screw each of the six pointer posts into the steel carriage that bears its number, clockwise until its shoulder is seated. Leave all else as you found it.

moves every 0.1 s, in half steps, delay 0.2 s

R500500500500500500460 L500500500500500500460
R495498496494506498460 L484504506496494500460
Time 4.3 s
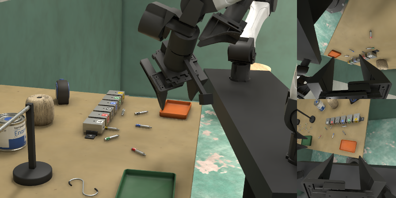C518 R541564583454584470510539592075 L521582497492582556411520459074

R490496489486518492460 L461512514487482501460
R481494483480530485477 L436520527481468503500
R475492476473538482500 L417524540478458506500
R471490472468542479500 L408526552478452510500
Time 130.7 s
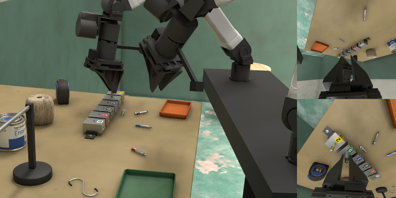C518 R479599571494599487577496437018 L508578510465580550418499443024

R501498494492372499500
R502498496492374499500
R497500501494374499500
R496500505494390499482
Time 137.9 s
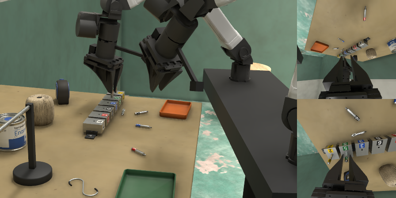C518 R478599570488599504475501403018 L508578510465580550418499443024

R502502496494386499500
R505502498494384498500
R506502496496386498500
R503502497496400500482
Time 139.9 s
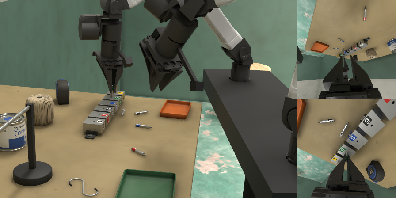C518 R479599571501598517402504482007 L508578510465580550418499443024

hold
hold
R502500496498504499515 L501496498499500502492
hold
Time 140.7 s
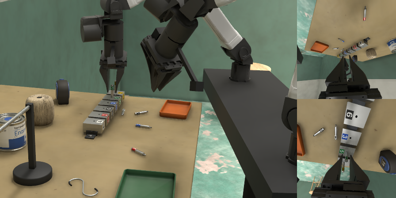C518 R479599571505598518400504505022 L508578510465580550418499443016

R497438497495494507500 L493496512500506500500
R504418502488482512503 L475496537499518497500
R517414501483462514500 L456500566499530497500
R534428506478442510500 L443506591499540497500
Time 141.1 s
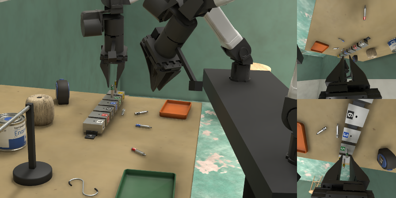C518 R479592571502599516400502500024 L506578512468580551415500447016

R546450509479426508500 L443518602499544497500
R552466511479420508500 L446528605499546497500
R553474514482418512500 L458540597500544496500
R552476516483418514500 L467548590500540496500
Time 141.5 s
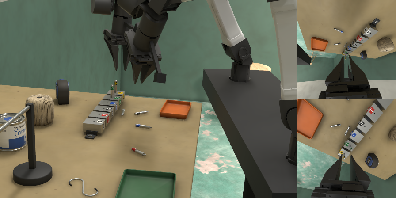C518 R487581572492600500411493456025 L495579530483580557404499472016

R549480517485418520500 L478554582502536496500
R544486519486420522500 L485556574502532496500
R541490522488420528500 L490562568503528497500
R539492526489420530500 L493572562503526497500
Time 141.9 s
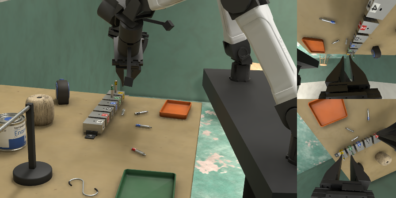C518 R496579575486598484449479416025 L488588546498580560400501496016

R536494527492420534500 L497578547503520499500
R532496527493420536500 L499576528503514499500
R526500525496424540500 L503562512
R525502524497426542500 L506548507501504498500
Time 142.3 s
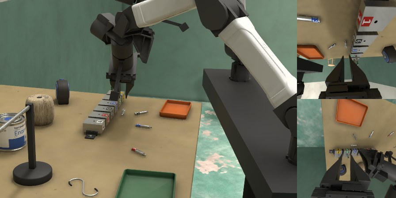C518 R503578580479593468506469405025 L487601555505579561400501508016

R522504520499428543500 L506536501
R517504521500428546500
R513504516502436545500
R509504510503450538500
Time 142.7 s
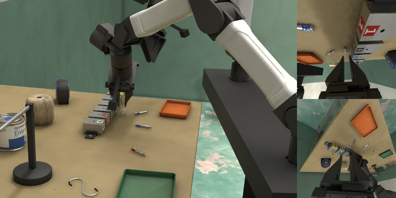C518 R507579584472585455559478422025 L487605556506579562400500509016

R507502505501464529500
R505502504500474520500
R503500503501484513500
hold
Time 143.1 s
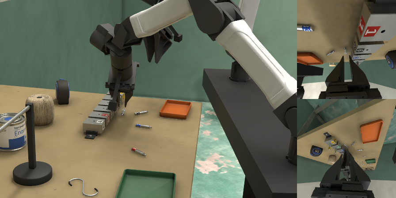C518 R508580586469580448582495443025 L487605556506579562400500509016

R500498500498498504500
hold
hold
L505532493498500495500
L503544488498498495500
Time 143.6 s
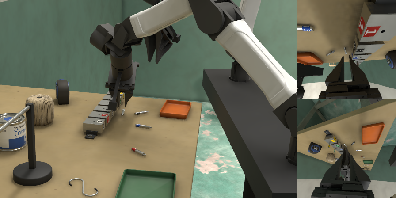C518 R508580586468579448583496444025 L487605556506579562400500509016

L504546491498498495500
L502536494
L500526496
L501522494
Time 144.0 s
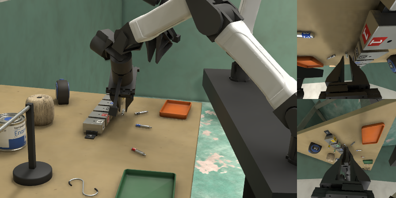C518 R508580586468579448583496444025 L487610555506579561400501508016

hold
hold
L502520494500498496484
hold
hold
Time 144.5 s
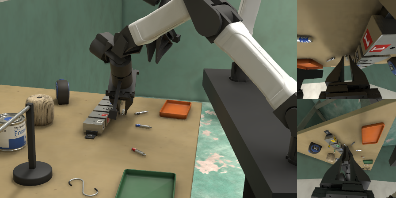C518 R508580586468579448583496444025 L486610555506579561400501508014

hold
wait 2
L502476501498498499500
L500440504499492502500
L497434497496478505500
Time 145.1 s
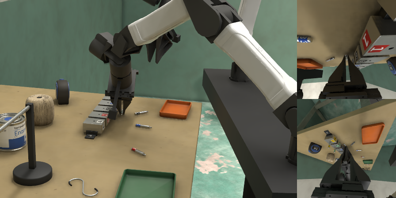C518 R508580586468579448583496444025 L487609555506579561400502507007

L498444495497466507500
L503460493499458508500
L507472490501454507500
L512486483501448507500
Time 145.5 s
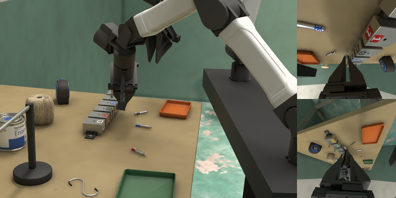C518 R508580586468579448583496444025 L487603552491581558401500483007

L514502478502446505500
L513528480503456503500
L510546487502472501500
L507542494
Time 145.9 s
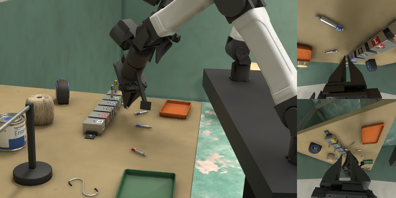C518 R508580586468579448583496444025 L490607548472581552411499454007

L503530499502494501500
L503528499500498500500
L505528498497500497511
hold
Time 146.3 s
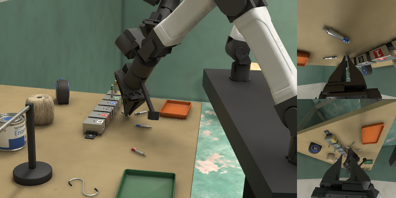C518 R508580586468579448583496444025 L490610548469579552413498450007

L506518496
hold
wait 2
R502504494502510490500 L501474503500500500506
R501506487505522478500 L495432502502500501500
